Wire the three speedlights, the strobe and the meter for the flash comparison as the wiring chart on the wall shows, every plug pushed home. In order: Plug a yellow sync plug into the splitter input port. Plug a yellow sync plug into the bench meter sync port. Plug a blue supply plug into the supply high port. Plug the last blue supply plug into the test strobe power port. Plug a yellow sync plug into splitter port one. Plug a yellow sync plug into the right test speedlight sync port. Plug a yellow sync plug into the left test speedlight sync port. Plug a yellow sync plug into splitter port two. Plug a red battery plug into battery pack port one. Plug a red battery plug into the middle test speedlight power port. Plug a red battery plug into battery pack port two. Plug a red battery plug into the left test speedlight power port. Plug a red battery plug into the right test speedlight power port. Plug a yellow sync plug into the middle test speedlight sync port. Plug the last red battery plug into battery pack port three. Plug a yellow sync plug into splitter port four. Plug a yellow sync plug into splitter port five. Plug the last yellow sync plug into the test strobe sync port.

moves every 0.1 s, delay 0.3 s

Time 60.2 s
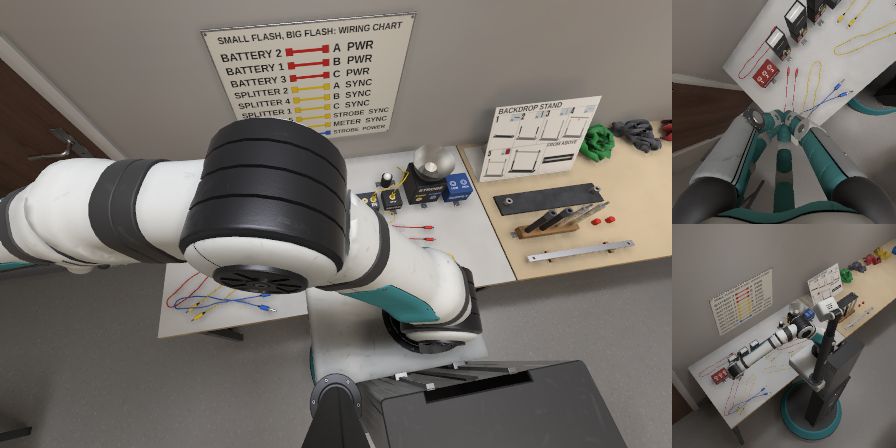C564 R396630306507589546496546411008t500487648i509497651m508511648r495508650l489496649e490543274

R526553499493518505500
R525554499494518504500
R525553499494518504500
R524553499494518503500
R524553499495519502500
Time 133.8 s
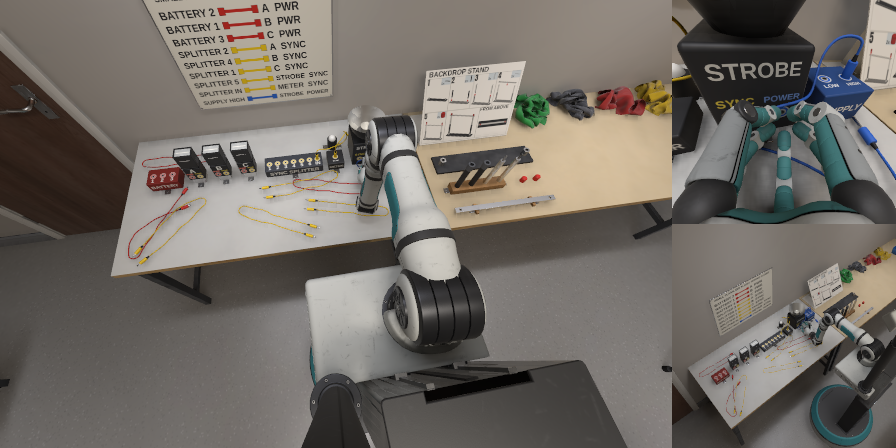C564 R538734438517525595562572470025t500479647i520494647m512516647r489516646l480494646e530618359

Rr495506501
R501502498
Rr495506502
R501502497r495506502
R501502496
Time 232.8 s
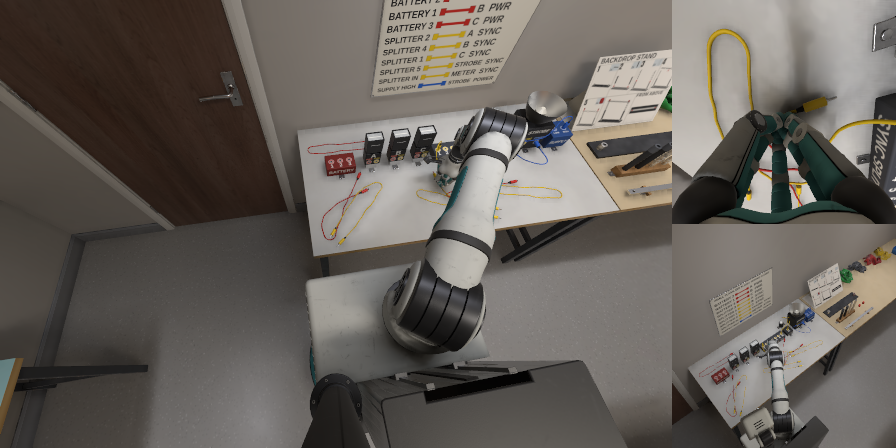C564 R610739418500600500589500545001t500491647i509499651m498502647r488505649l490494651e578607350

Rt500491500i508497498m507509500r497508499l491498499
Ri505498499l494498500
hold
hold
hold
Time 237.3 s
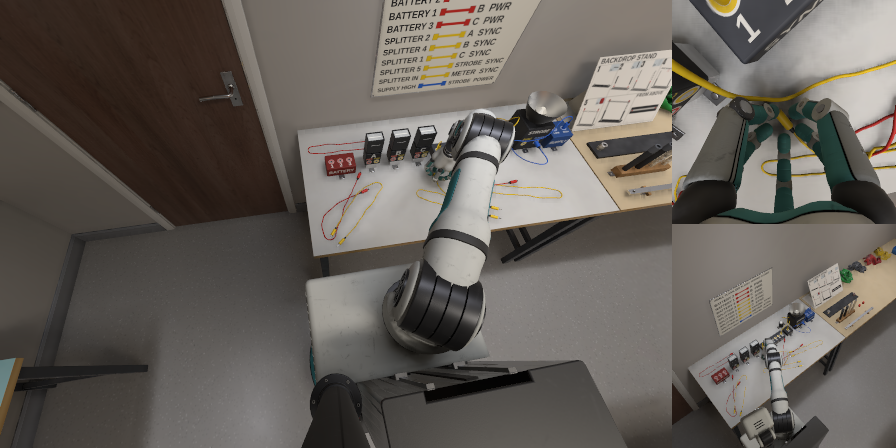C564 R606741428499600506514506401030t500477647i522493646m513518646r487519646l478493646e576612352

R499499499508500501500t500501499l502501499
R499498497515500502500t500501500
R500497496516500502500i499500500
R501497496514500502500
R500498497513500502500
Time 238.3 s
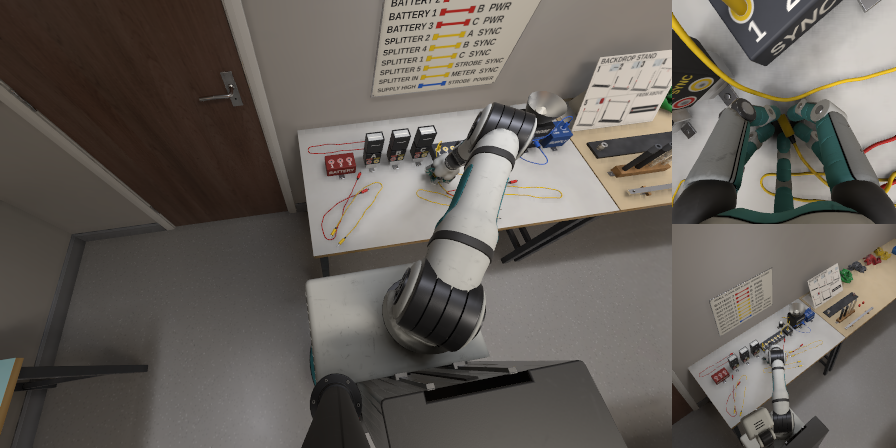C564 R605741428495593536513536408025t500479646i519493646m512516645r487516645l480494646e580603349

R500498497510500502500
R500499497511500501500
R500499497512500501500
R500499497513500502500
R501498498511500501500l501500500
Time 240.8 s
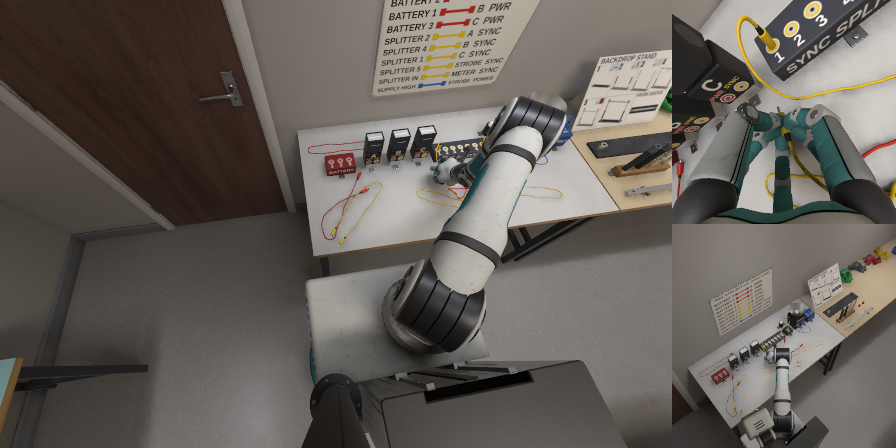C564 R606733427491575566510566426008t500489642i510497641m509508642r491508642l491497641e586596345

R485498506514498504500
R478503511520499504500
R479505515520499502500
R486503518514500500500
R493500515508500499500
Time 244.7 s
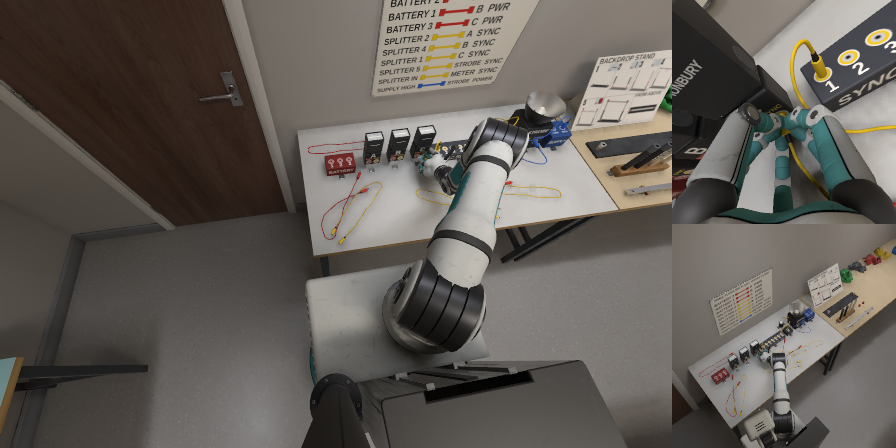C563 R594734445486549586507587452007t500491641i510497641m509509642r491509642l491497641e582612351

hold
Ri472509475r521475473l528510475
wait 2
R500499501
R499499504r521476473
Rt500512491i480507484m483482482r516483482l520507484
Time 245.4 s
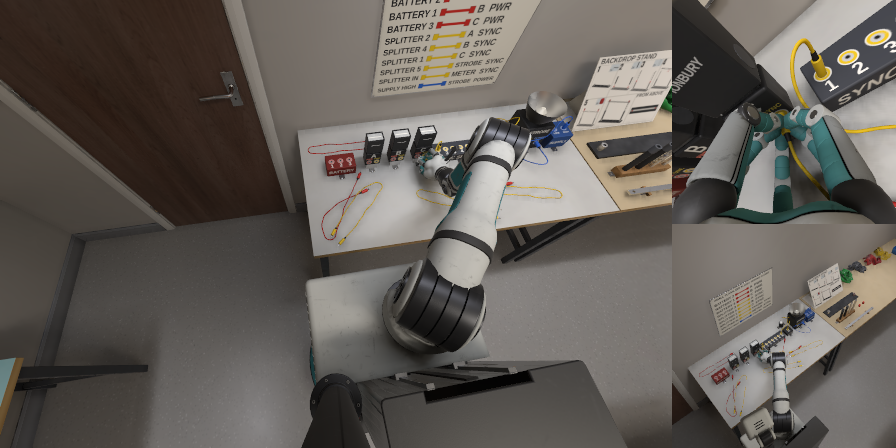C564 R595734443486548587508588452007t500490642i509497641m510508642r491508642l491497641e582612349

Rt500498500i498501498m495497497r505498497l502501498
Rt500488505i512496505m503510504r496510504l488496505
Rt500486505i514496505m505512504r495512504l486496505
Ri514496506m505512504r495512505l485496506
Ri506498502m503505502r497505502l493498502
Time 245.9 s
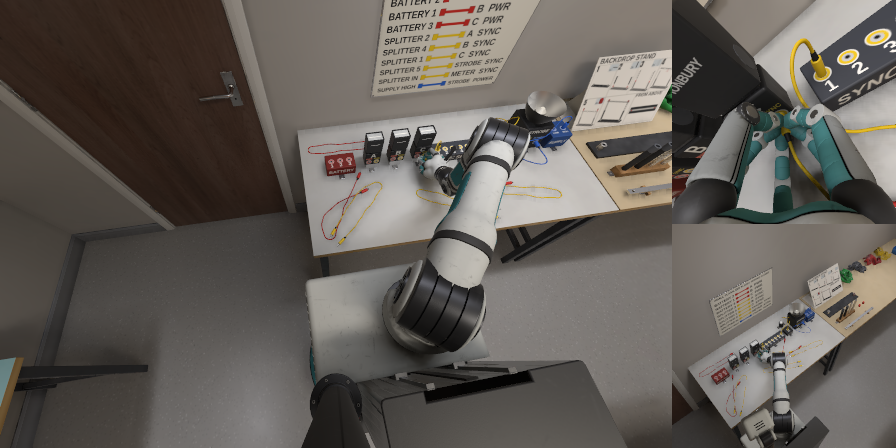C564 R595734444486548586508587452009t500489642i510496641m510509642r490509642l490496641e582612350

Rt500490504l499500501
Rt500489505m500499500r500499500
Rt500488505
Rt500487506
R500497501t500486506
Rt500485506
R500497501t500485505
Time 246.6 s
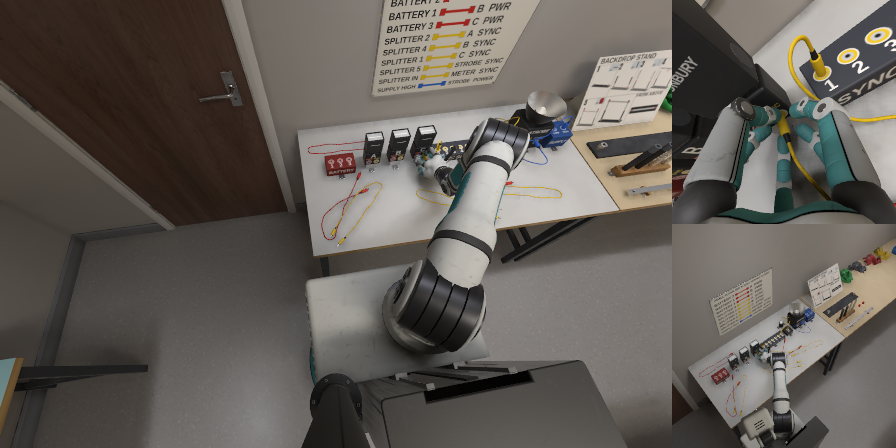C564 R595734444486549586507587452029t500481644i523493646m514520647r485520647l477493647e582612349

Rt500485505
R499496501t500485505
R499496500
R500496497t500486505
R501496494
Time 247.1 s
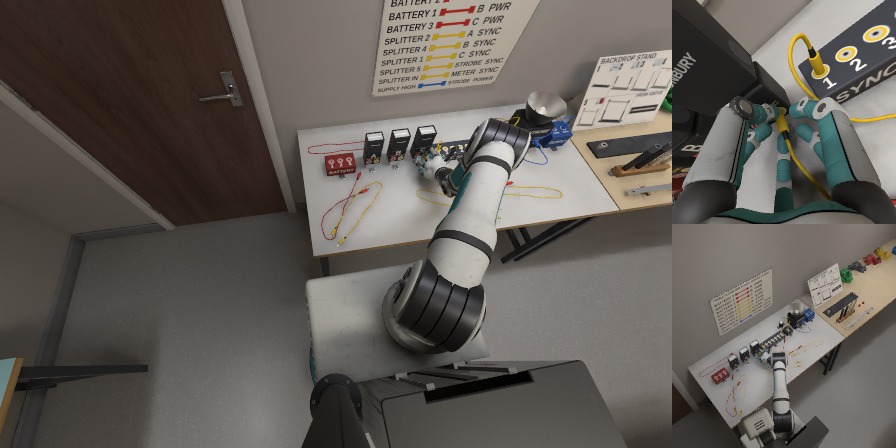C564 R595735443486549586508587452031t500478646i523492646m514520647r485520647l477493647e582612349

R501497491t500490503
R502498487t500493501i501500500m501501500r500501500l499499500
R502498483t500499499i503499501m502503500r498503500l496499500
R503498482t500506497i503499500
R501499488t500508497
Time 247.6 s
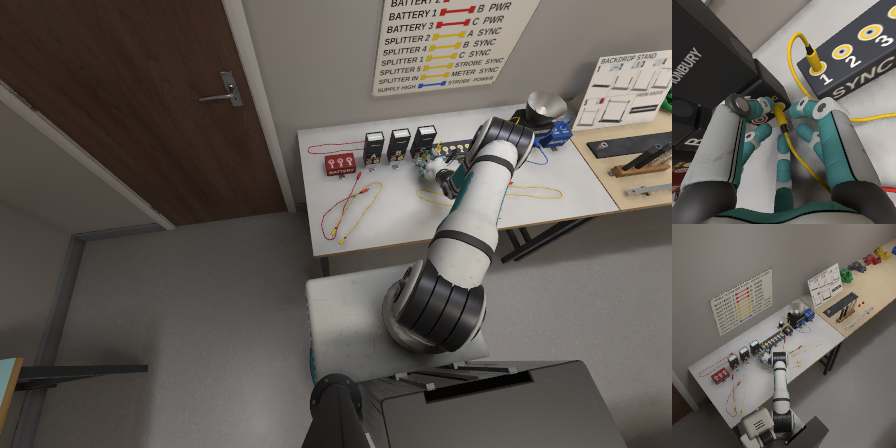C564 R595734440486548586508587452040t500466650i523492646m514520647r485520647l477493647e583611348

hold
hold
hold
R501486494
R502472489
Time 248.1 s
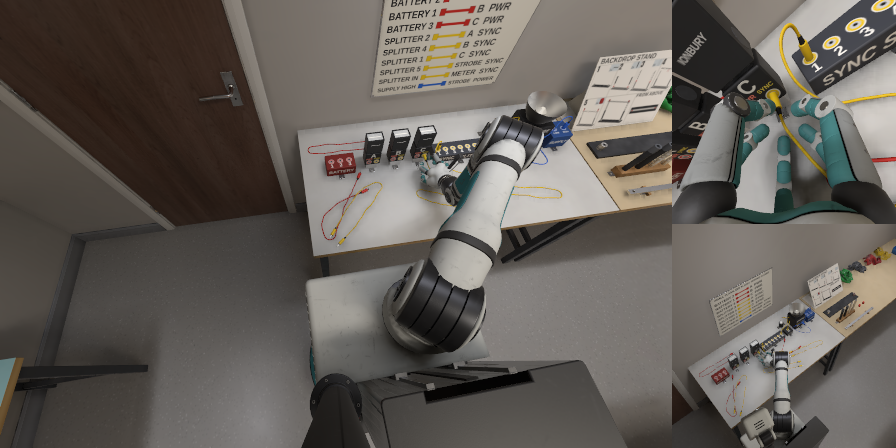C564 R596734434486548586508588452041t500471647i526491646m516522647r484523647l473492647e586609347

R503455486
R502445485501500500500t500503500i499501501m499498500r502498500l503500500
R501438489502501499500t500506500i496502501m497496500r503496500l505501500
R499437495502501499500t500508496i489504495m493490495r507490494l512504494
R498436501503500498500t500501499i498500499m499499499r501498499l502501499
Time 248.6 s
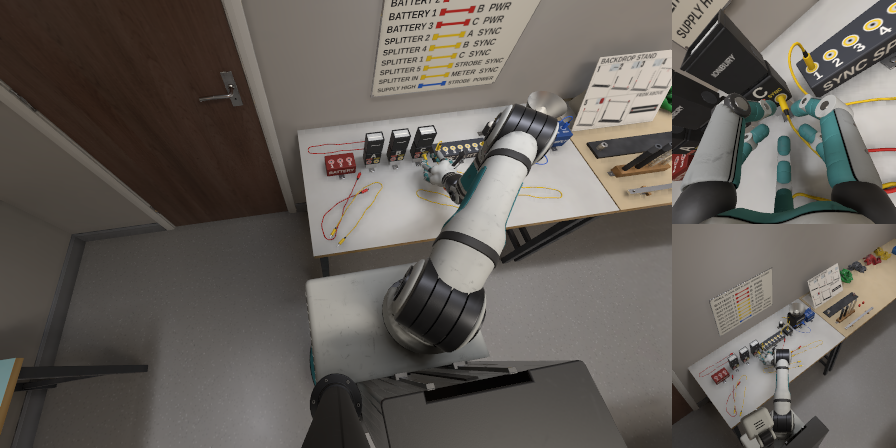C564 R597724430487548586508587452040t500471647i526491646m516523647r484523647l473492647e586598345

R498439503505500497500t500500501i500500501m500500501r500500501l500500501
R499450503504500498500i503499502
R499463501503500498500
R499480500502500499500
hold
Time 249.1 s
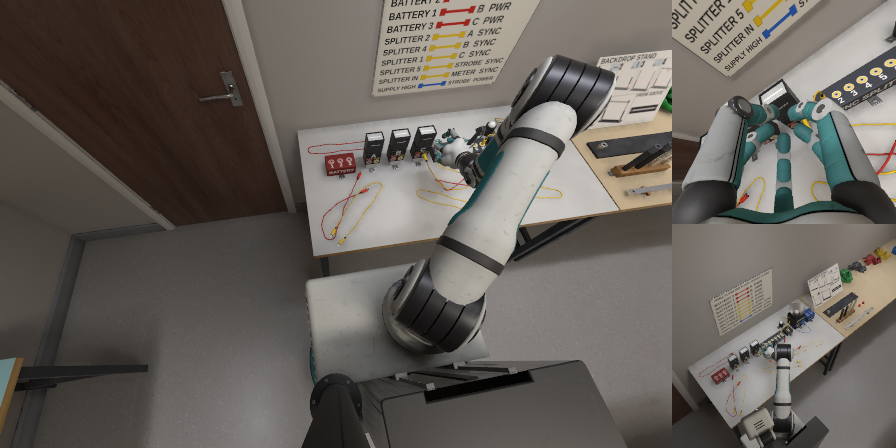C564 R597691428489544589510590457029t500477646i521493646m513518645r487518646l479493646e581571336

hold
R500499499
hold
hold
hold
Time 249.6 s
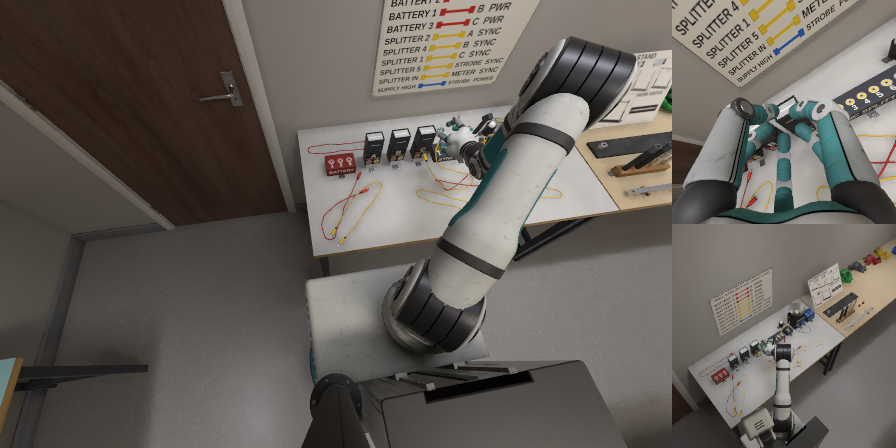C564 R597681429490542590511591459030t500477647i522493646m513518647r487518647l478493647e579564332

R501499499
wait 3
R499500498
R499503498e500505500
R500509499e500511500
R500515499e500517500
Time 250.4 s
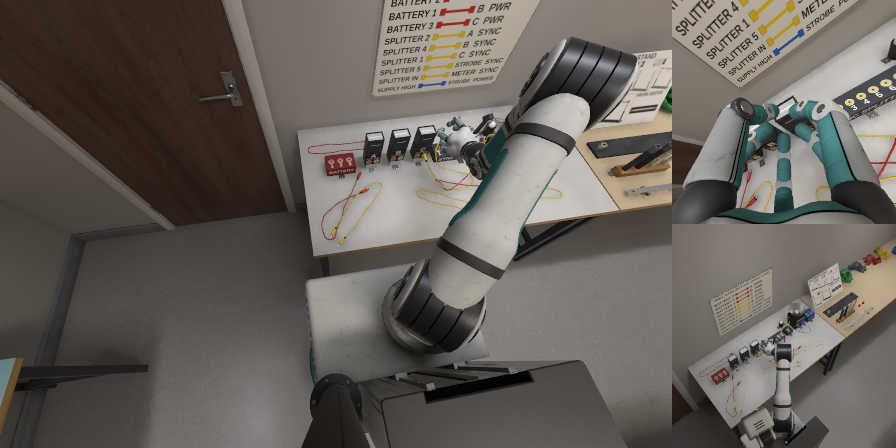C564 R598681429490542590511591459030t500477647i522493646m513518647r487518647l478493647e579564332

R500520499e500521501
R499524499e501524502
R499523499e501524502
R499522499e501523501
R500520499e500522500
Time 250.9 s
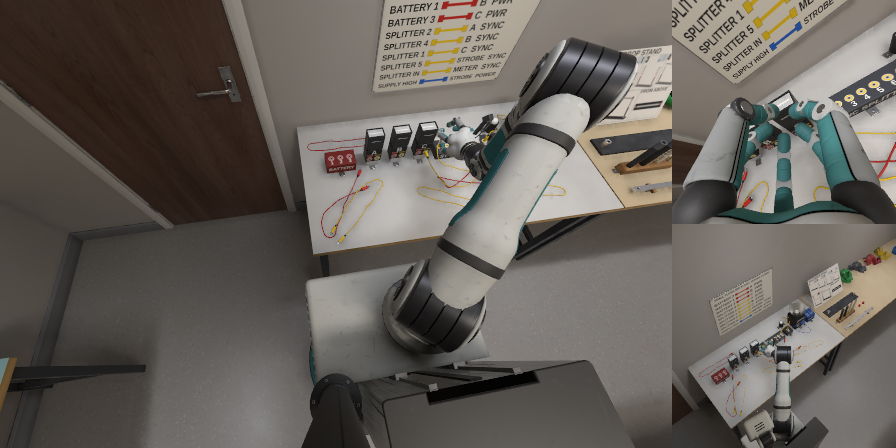C564 R598682429490542590511591459030t500477647i522493646m513518647r487518647l478493647e579565333

R500520499e500522500
R500520499e500522500
R499521499e500522500
R499521499e500522500
R499521499e500522500
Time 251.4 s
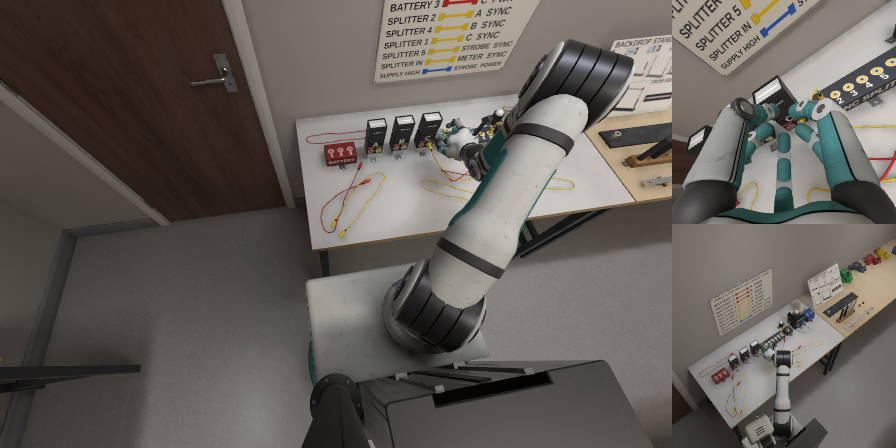C564 R598683429490542590511591459030t500477647i522493646m513518647r487518647l478493647e579567333

R500520499e500522500
R500520499e500522500
R500519499e500521500
R500519499e500521500
R500519499e500521500
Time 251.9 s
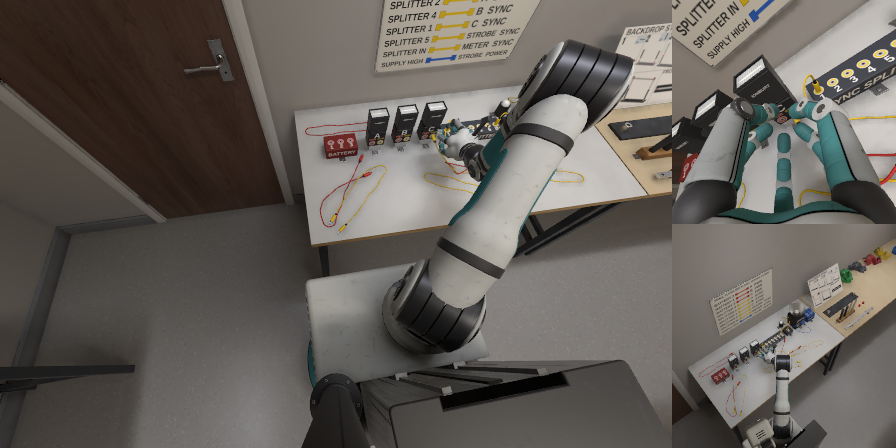C564 R597683429490542590511591459030t500477647i522493646m513518647r487518647l478493647e579566333

R499520499e500522500
R499521499e500522500
R499520499e500521500
R500516499e499518499
R500511499e499514497
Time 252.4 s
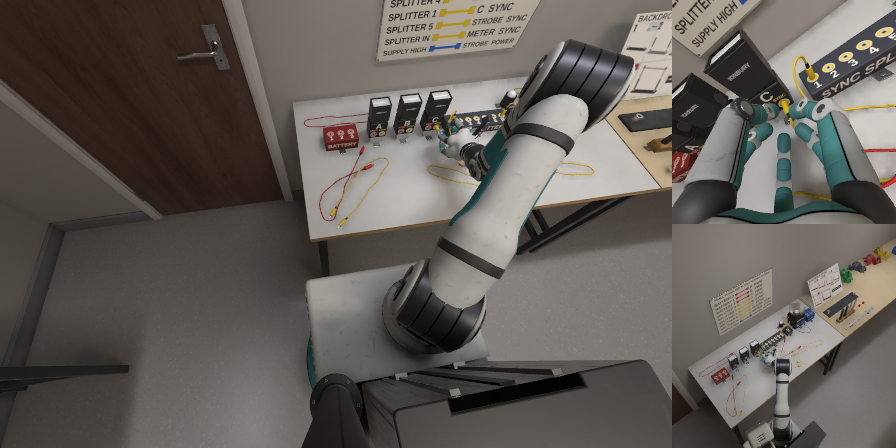C564 R598682429490542590511591459030t500477647i522493646m513518647r487518647l478493647e579565333

R500506499e499508498
hold
hold
hold
hold
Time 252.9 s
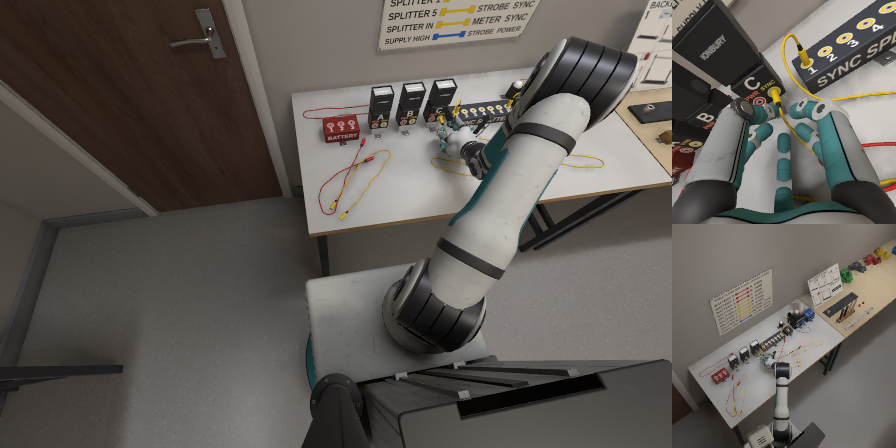C564 R597681429490542590511591459030t500477647i522493646m513518647r487518647l478493647e579564332

hold
R491495492498495499500
R480490483495489498500
R468488473492483496500
R460489466490479495500
R455491463488476493500
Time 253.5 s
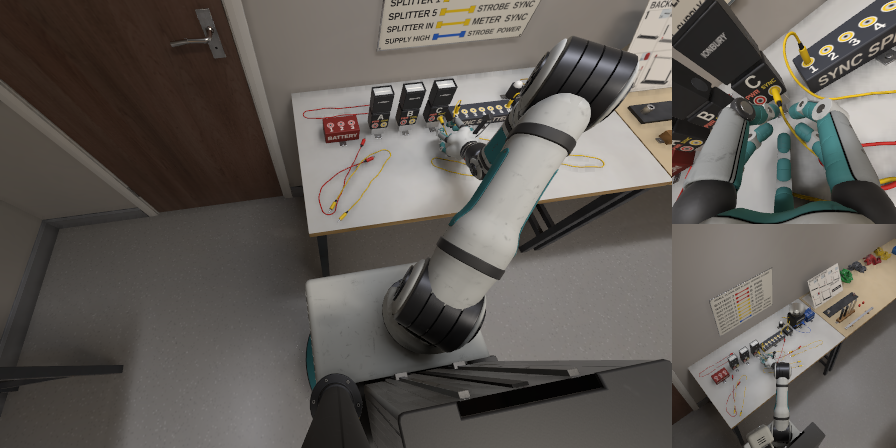C564 R596680428488543590513590459030t500477647i522493646m514518647r487518647l478493647e579563331

R454493462488475492500
R453495462488475491500
R453497462489474489500
R454498463490473488500
R455499464490472487500
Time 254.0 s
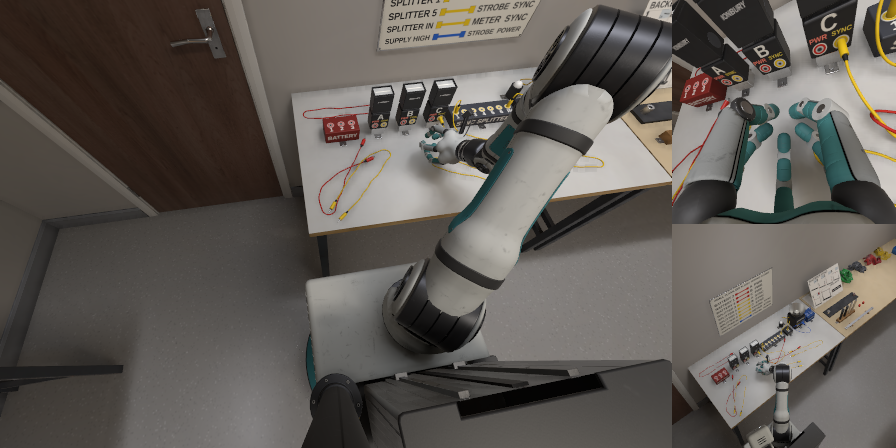C564 R575676411463560571539579453030t500477647i522493646m514518647r487518647l478493647e571550322

R456500465491472487500
R457500466493472487500
R459501468494472486500
R460502469495472486500
R462503470496472486500
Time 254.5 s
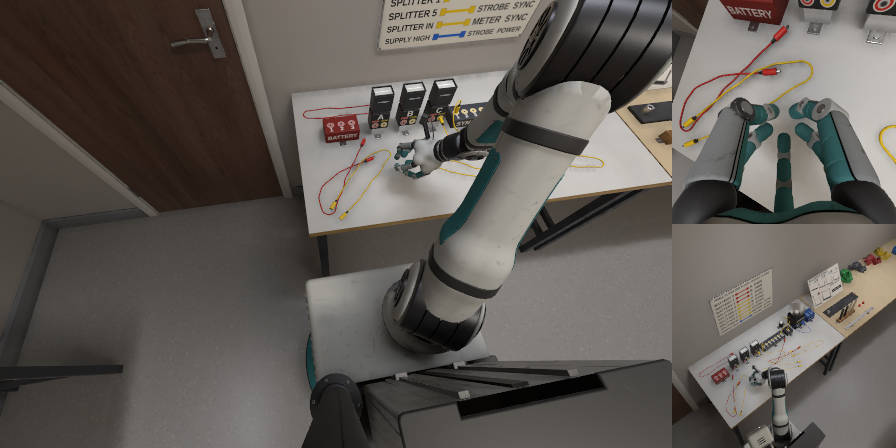C564 R551676390453580537575558468030t500477647i522493646m514518647r487518647l478493647e559541315

R464503471498472487500
R465503472499472488500
R466504473499471488500
R467505474500471488500
R468506475501472488500
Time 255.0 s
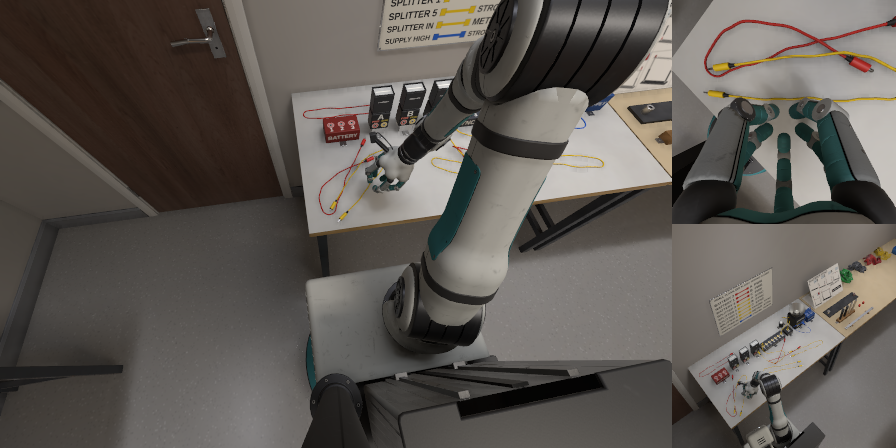C564 R530678373465593509593534509030t500477647i522493646m514518647r487518647l478493647e545536310

R470507476501472489500
R472508477501472490500
R478508482501477493500
R485507487501483495500
R494504493500491497500
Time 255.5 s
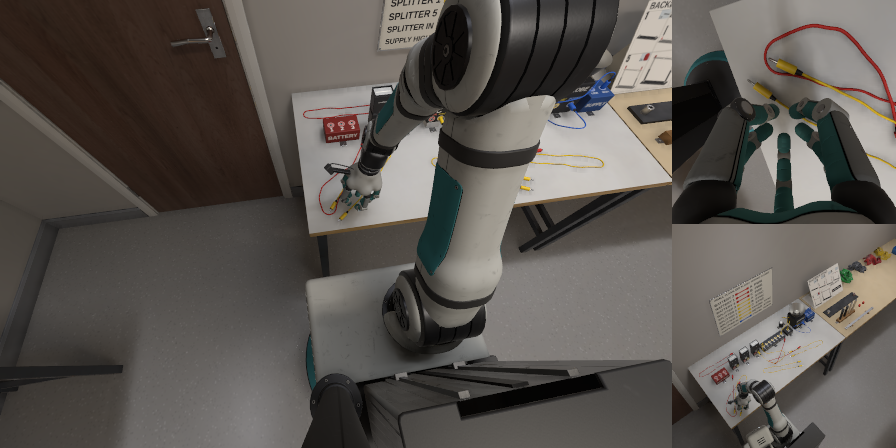C564 R513681360486599496581514557030t500477647i522493646m514518647r487518647l478493647e534534307

hold
R501499499
hold
hold
hold
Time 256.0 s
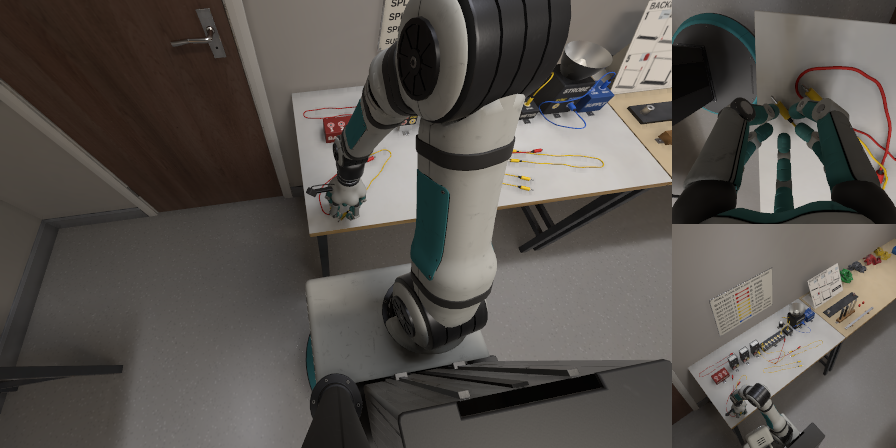C564 R506685354497600495564506577030t500477647i522493646m514518647r487518647l478493647e528535307

R502500500
hold
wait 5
R500506498
R499513496
R499513497
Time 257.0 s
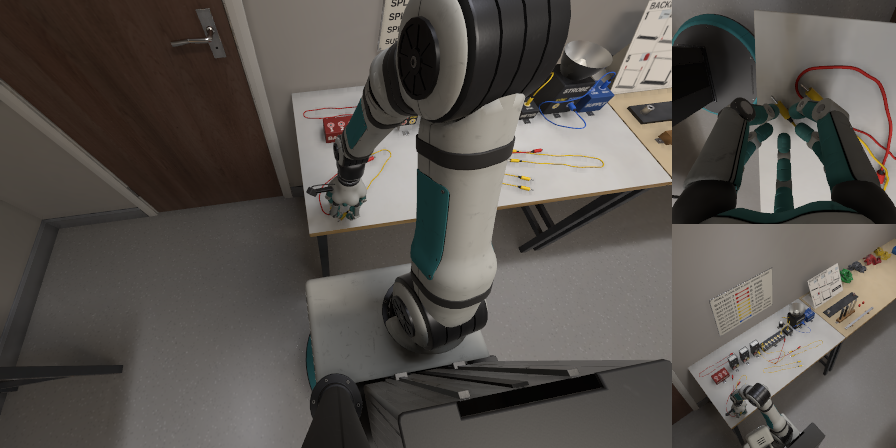C564 R506685354496600495564506576030t500477647i522493646m514518647r487518647l478493647e528535307

R500510498
R501508499501500501500
R500506498t500503500i499500500m498498500r501498500l502501500
R500503497t500502499m499499499r501499499l502501499
R500501498499500501500t500502499i498501499m498497499r502497499l503501499
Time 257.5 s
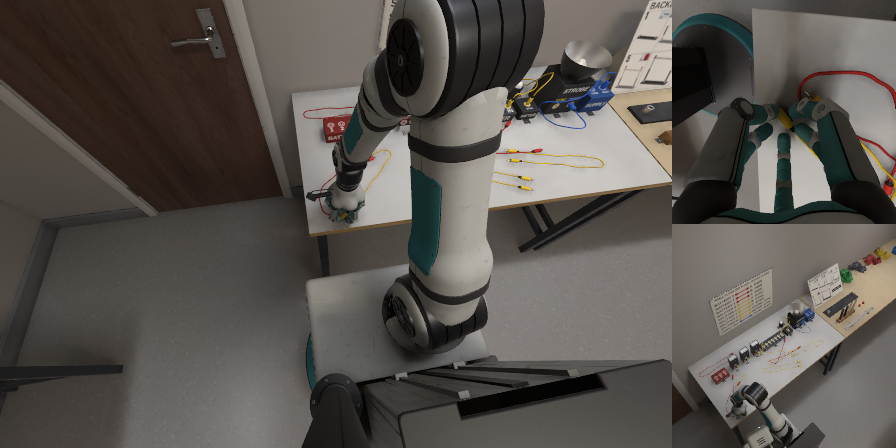C564 R506690353496600495564506576030t500477647i522493646m514518647r487518647l478493647e526538311

R502500499494500505500l503501499
R503498501488500510500i498501499
R503498502484500513500t500501500
R503498503483500515500
R503498503482500516500
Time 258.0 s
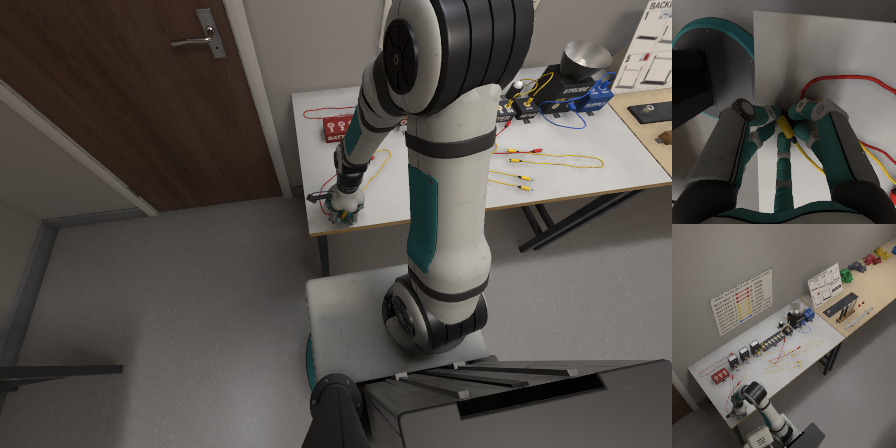C564 R506692353493599492564511576025t500479646i521494646m512516646r488516646l481494646e526539314

R503498503482500516500
R504498503482500516500
R504498503484500514500
R503499501490500509500
R502499500496500503500
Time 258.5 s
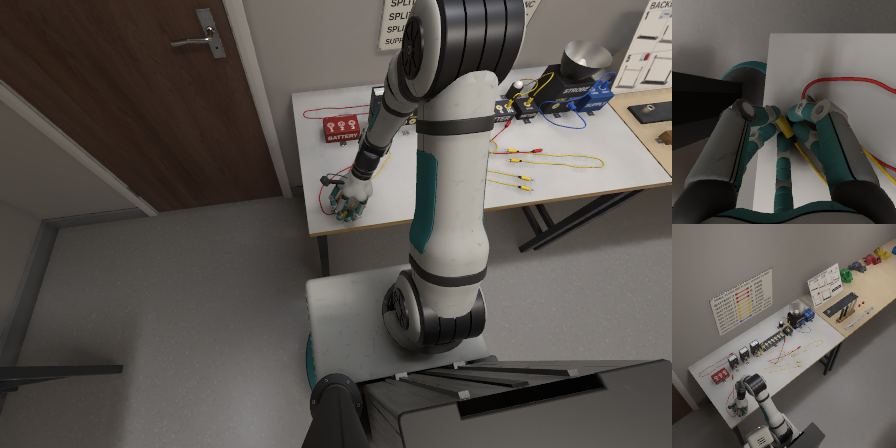C564 R506690353471589465557546568024t500480646i520494645m512515646r488515646l483494646e533547327

Rt500501500m499499499
R500499499
Ri499500500r501499499
hold
Rt500506497i492502497m494493496r506493496l508502496
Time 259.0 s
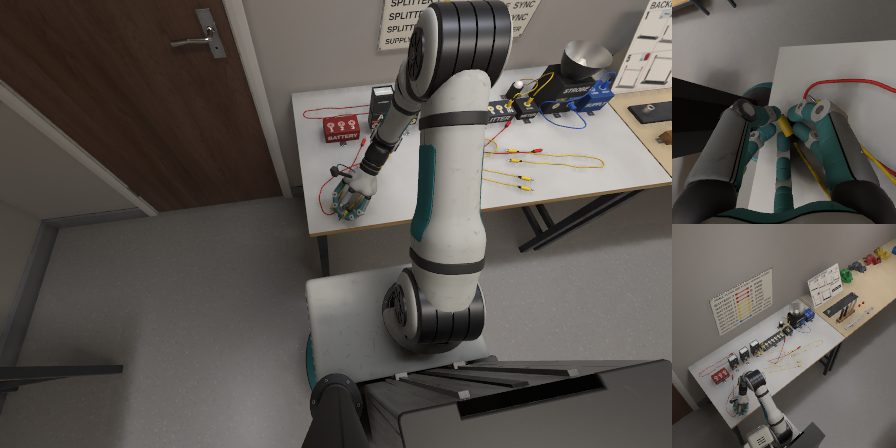C564 R507690354457575449548566557023t500480646i520494645m512515646r488515646l483494646e537554335

Rt500516490i479507487m486482486r514482486l521507486
Rt500516491i479507487m486482486r514482486l521507486
Rm487485487r513485487
Ri484505489m486485487l516507489
Rt500511493r513485487l517507488
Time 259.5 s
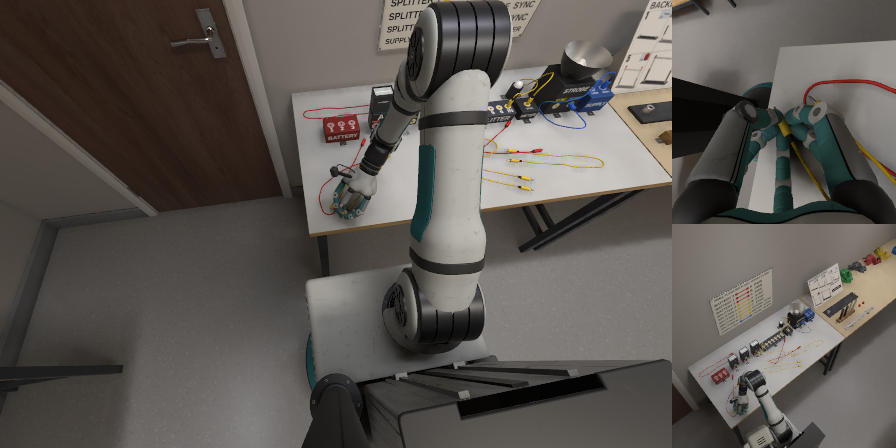C564 R506690354457575449548566557011t500487643i512496642m509510643r491510643l489496642e537554335

R501497499i482506487m485484485r514484486l517508487
R501490499t500512492m484484484r514484485l518508486
R501484499t500513492i481506486m483483484r515483485l519508486
R501482500t500513491i480507485m483482483r516482483l520509484
R500485500t500514491i479507484m482482482
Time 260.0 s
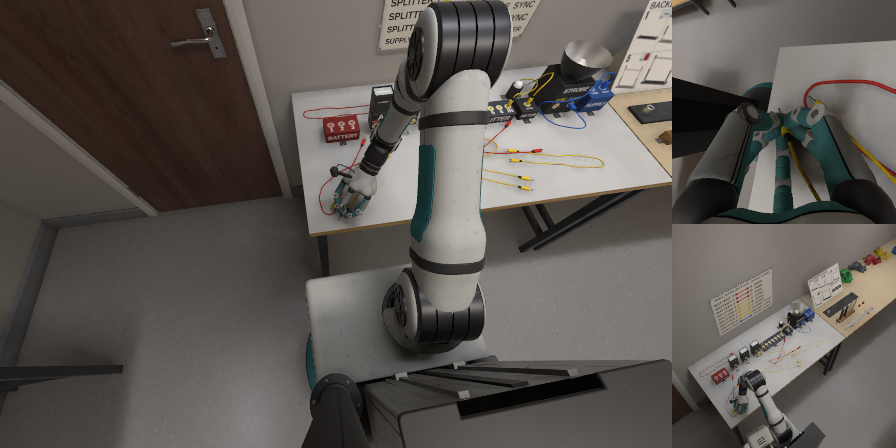C564 R506689353457575449548566557008t500489642i511497641m509509643r492509642l491496642e537554335

R500491499t500514490i478507483m482481480r517481481l521510482
Rt500515489i477507481m481480479r517480480l522510481
hold
Rt500516489i476508480m480479477r518479478l524510480
R502498501500502501500t500516488i475508479m479478476r519478477l524511479
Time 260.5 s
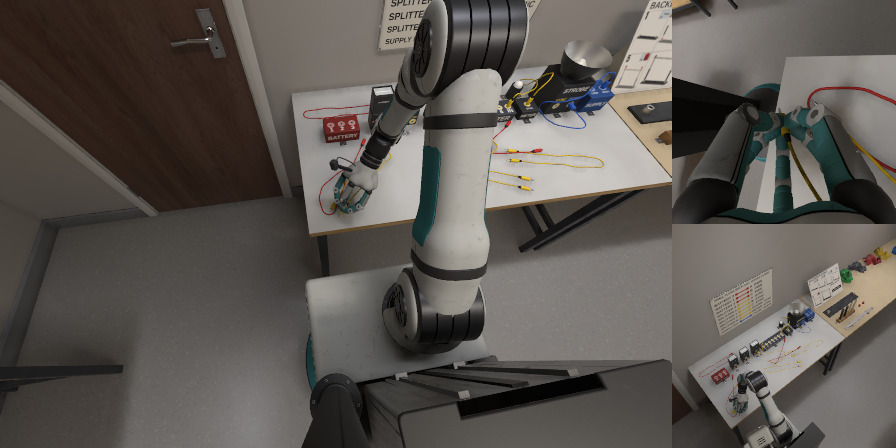C564 R506682354457575450548566557008t500489642i510497641m509508643r492509643l491496642e537549330

R504496503500508502500t500517488i474508478m479478475r519477476l525511478
R507494507499515504500t500517487i473508477m478477474r520477475l526512477
R510492511499522506500
R513491515499527507500t500518486i472509475m477476472r521476473l527512475
R514492516499529508500
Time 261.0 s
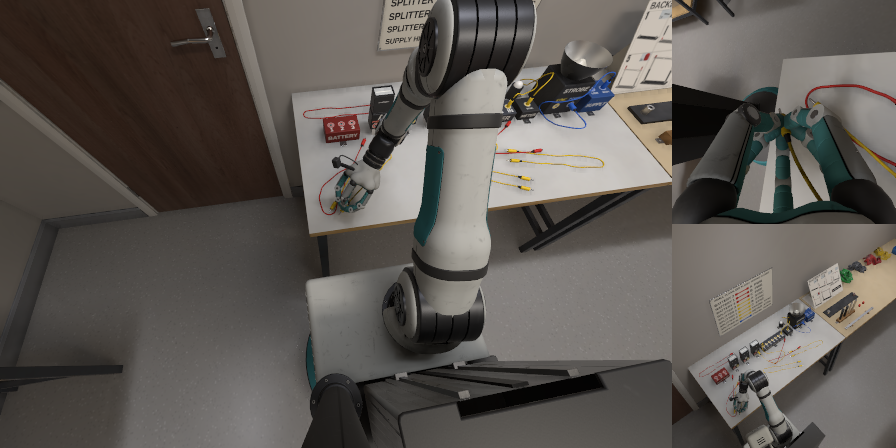C564 R507681355452574453551567553007t500490642i510497641m509508643r492508642l491496642e538549330

R514494517498529508500
R514495518498529508500
R515495519498529507500
R515495520498528507500
R515496521498528507500i472509474m477476471l527513474
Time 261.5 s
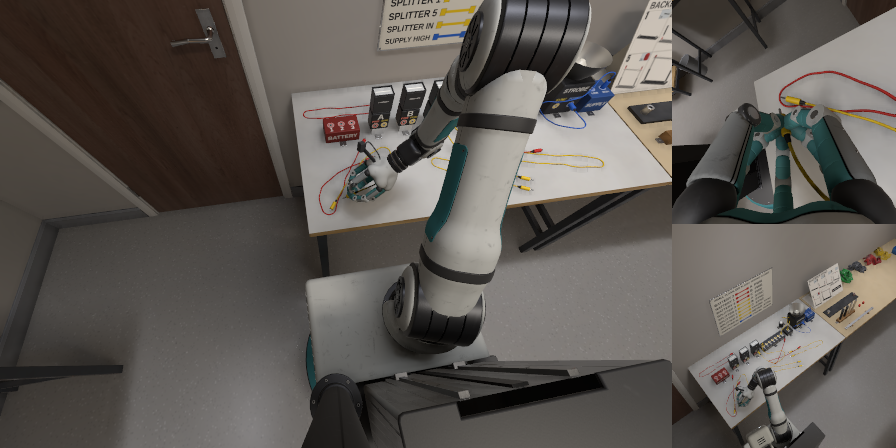C564 R513678364426564482561576522007t500490642i510497641m509509643r492508642l491497642e550548328

R516497523498529507500
R517498524498529507500
R518498526499529507500
R518499528499529506500
R518499530499529506500t500518487r522475472
